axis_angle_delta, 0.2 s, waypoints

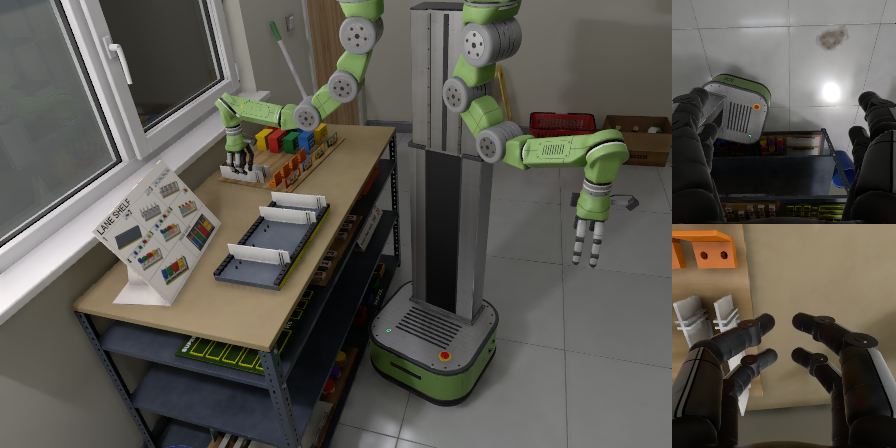R 259 -668 108, 0 1 -100, 98 21 1, 14, tips 18 -15 147, 18 15 147, -18 15 147, -18 -15 146. L 212 527 168, 0 0 -100, 97 26 0, 126, tips 18 74 147, 18 -74 147, -18 -74 147, -18 74 147. Base. Camera 1326 699 957, -62 -55 -56, -60 79 -10

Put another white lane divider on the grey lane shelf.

right position: -4.0 -4.9 -0.4; rotation: -0.61 0.18 -0.77 0.9; gripper: 1.5; thumb: 0.0 0.0 0.0; index: 0.0 0.0 0.0; middle: 0.0 0.0 0.0; ring: 0.0 0.0 0.0
left position: 0.0 0.0 0.0; rotation: 1.00 -0.01 -0.09 0.1
base: 0.0 0.0 0.0
